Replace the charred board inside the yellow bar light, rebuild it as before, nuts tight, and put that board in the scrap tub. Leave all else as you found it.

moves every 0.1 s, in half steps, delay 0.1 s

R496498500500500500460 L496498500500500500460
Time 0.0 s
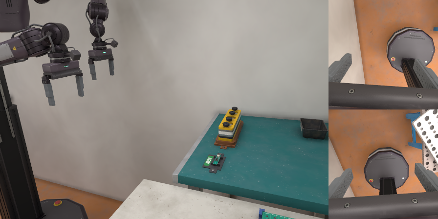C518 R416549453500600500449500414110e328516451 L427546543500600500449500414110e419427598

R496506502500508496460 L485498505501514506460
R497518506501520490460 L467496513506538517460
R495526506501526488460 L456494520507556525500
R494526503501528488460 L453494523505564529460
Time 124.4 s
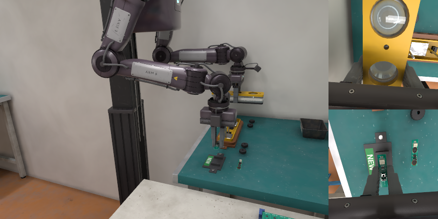C518 R544587440500600500591500459013e455518452 L585581534500600500459500409056e499525560

R539478588
R542496597
R542500599
R540500601
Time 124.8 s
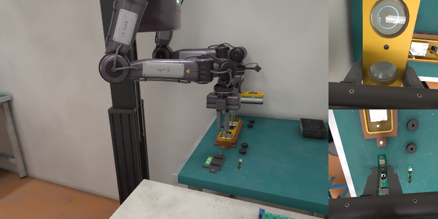C518 R554584461499600499591500459013e465522442 L586581533500600500459500409056e499525560

R542500601
R542500599
R542500601
R542500599
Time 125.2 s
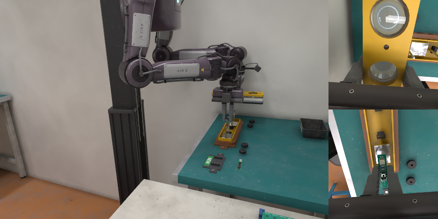C518 R563585483499600499591500459013e482526443 L585581534500600500459500409056e499525560

R537502588
R521524554
R504548517
R498554500
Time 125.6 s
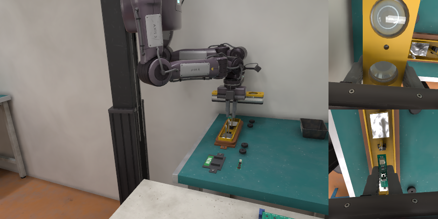C518 R569591496499600499591500459013e492526449 L586581534500600500459500409056e499525560

R496548496
R496540496
R498530498
R498514500
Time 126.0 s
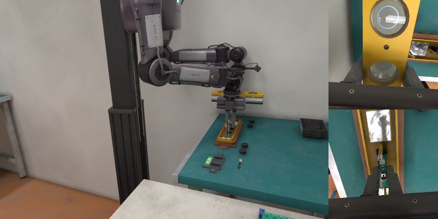C518 R569600496500600500591500459013e493526450 L585581534500600500459500409056e499525560

R498502500
hold
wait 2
R498504498
R498508498
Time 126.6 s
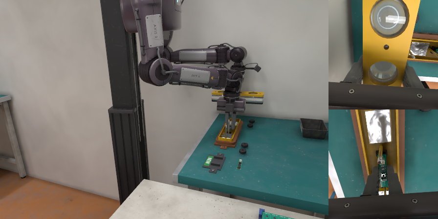C518 R569601496500600500591500459013e493526450 L585581534500600500459500409056e499525560

R498508500
R498508500
hold
hold
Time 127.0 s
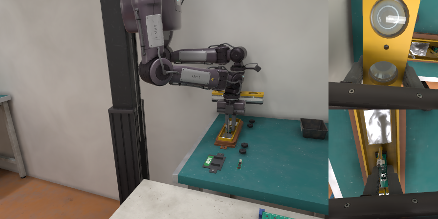C518 R569603496500600500591500459013e493526451 L585581534500600500459500409056e499525560

hold
R498502500
R498504500
hold
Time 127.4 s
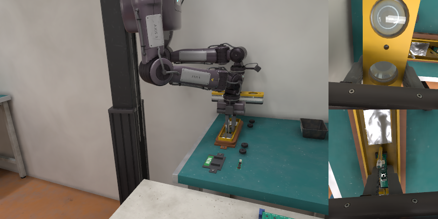C518 R569603496500600500591500459013e493526451 L585581534500600500459500409056e499525560

hold
R498500498500500498510
hold
R496500498500500500500
hold
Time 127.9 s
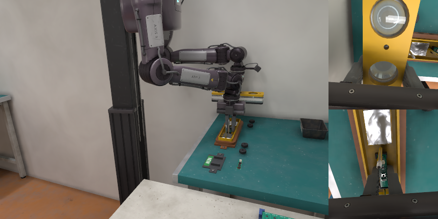C518 R569603496500600500591500459023e493526450 L585581534500600500459500409056e499525560

hold
hold
R498486500
R498464500
R498442500
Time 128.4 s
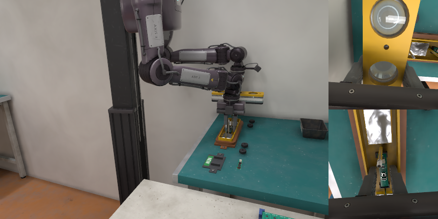C518 R569601496500600500591500459023e493526450 L585581534500600500459500409056e499525560

R498426500
R498428500
R496444500
R496464498
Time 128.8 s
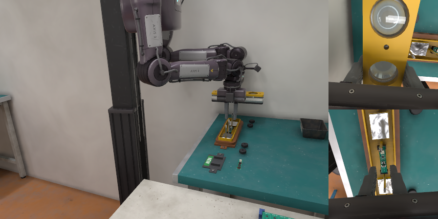C518 R569586496500600500591500459023e491526448 L585581534500600500459500409056e499525560

R498484498
hold
hold
R497500468500504500513 L488496477500472500500
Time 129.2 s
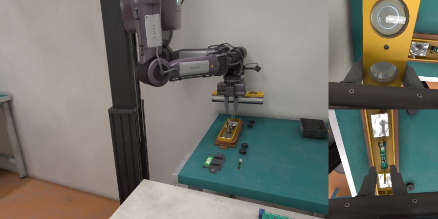C518 R569583496500600500591500459023e491526448 L585581534500600500459500409056e499525560

R499500434500510500500 L477496451500442500500
R498498405500512500500 L467494432500426500500
R495498389500514500500 L464494424500416500500
R496498383500516500500 L464494422500412500500
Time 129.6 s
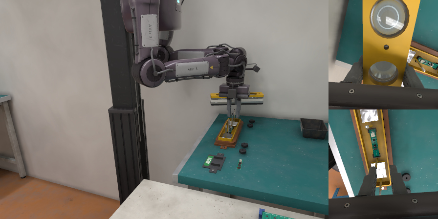C518 R569583480500600500588500452023e484526445 L580581522500600500505500400056e501525565

R498502387500514500500 L464496424500412500500
R499518395500516500500 L464496424498410500500
R499536411498518500500 L465496428498412500500
R497550447498514500500 L469494434500420500500
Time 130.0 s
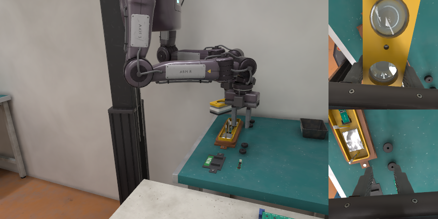C518 R569586455499600501581501441036e479526447 L573581505500600500568500427056e508526566

R498552482498510498500 L473496445500434500500
R498532498 L483508468498462500500
L493520491
R498498504500500500500 L496518502
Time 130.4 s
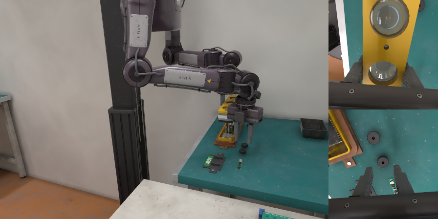C518 R569595451500600500577500437036e479526447 L568583495500600500591500459056e511526563

L498512504
L500508502
L500508500
L498504500
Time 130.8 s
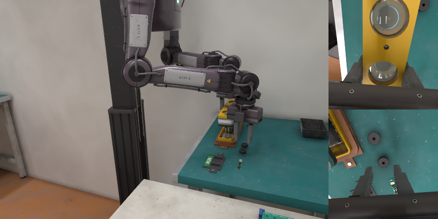C518 R569595451500600500577500437036e479526447 L568587496500600500591500459056e509526562

hold
hold
hold
R498500500
hold
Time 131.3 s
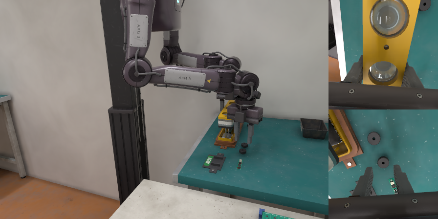C518 R569595451500600500577500437036e479526447 L568588496500600500591500459056e509526562

L500496504
hold
hold
hold
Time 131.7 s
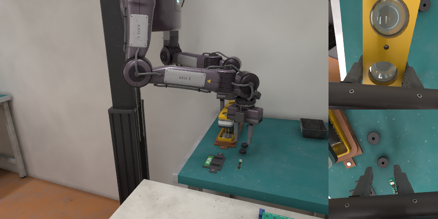C518 R569595451500600500577500437036e479526447 L568588496500600500591500459056e509526562

L498512500
L498528500
L496534500
L498532500
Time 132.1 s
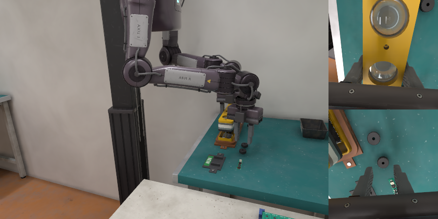C518 R569595451500600500577500437036e479526447 L568594496500600500591500459056e507526559

L498526502
L498520502500500500518
L498510502
hold
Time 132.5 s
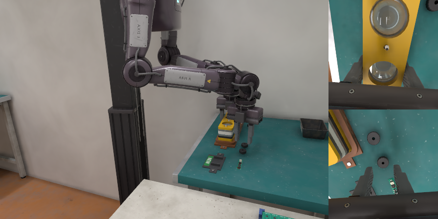C518 R569595451500600500577500437036e479526447 L568599496500600500591500459056e506526557

hold
hold
hold
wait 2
L500478502
